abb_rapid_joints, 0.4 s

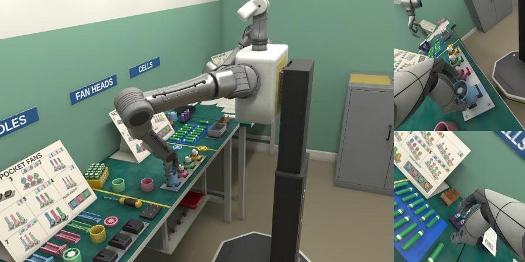R joints 75 92 -119 107 31 -7 67, 573 -498 168, 0 0 -100, 96 26 0, 56, tips 13 15 134, 25 87 136, 7 87 136, -11 43 71. L joints 69 70 -125 126 18 -5 26, 391 203 62, 2 -2 -100, -2 100 -2, 47, tips 13 -17 134, 26 -80 135, 7 -81 135, -11 -46 60. Torso joints 822. Base. Camera -268 1404 863, 37 -84 -40, -92 -39 -4
T_ROB_R: MoveAbsJ [74.5,92.3,-118.6,106.7,31.5,-7.4,66.9], vmax, fine, tool0;
T_ROB_R: g_MoveTo 56.1;
T_ROB_R: Set_thumb [12.7,14.5,134.0];
T_ROB_R: Set_index [25.5,86.6,135.9];
T_ROB_R: Set_middle [7.0,87.0,135.6];
T_ROB_R: Set_ring [-10.7,43.2,71.1];
T_ROB_L: MoveAbsJ [68.7,70.0,-125.3,125.6,17.7,-5.0,26.0], vmax, fine, tool0;
T_ROB_L: g_MoveTo 47.1;
T_ROB_L: Set_thumb [13.1,-17.4,134.0];
T_ROB_L: Set_index [25.6,-80.4,135.2];
T_ROB_L: Set_middle [6.6,-81.1,134.8];
T_ROB_L: Set_ring [-10.7,-46.2,60.1];
Set_torso [821.7];
Set_base [0.0,0.0,0.0];

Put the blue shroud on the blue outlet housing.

T_ROB_R: MoveAbsJ [75.2,92.5,-119.2,107.0,31.8,-7.5,66.6], vmax, fine, tool0;
T_ROB_R: g_MoveTo 56.3;
T_ROB_R: Set_thumb [12.9,14.1,134.1];
T_ROB_R: Set_index [25.5,86.5,135.9];
T_ROB_R: Set_middle [6.9,86.5,135.5];
T_ROB_R: Set_ring [-10.8,43.6,70.6];
T_ROB_L: MoveAbsJ [88.2,54.3,-147.0,112.0,-0.1,21.4,28.4], vmax, fine, tool0;
T_ROB_L: g_MoveTo 32.0;
T_ROB_L: Set_thumb [13.3,-33.4,131.2];
T_ROB_L: Set_index [24.8,-74.3,134.4];
T_ROB_L: Set_middle [6.9,-74.9,134.2];
T_ROB_L: Set_ring [-10.7,-45.4,60.8];
Set_torso [819.9];
Set_base [-0.1,0.1,0.0];
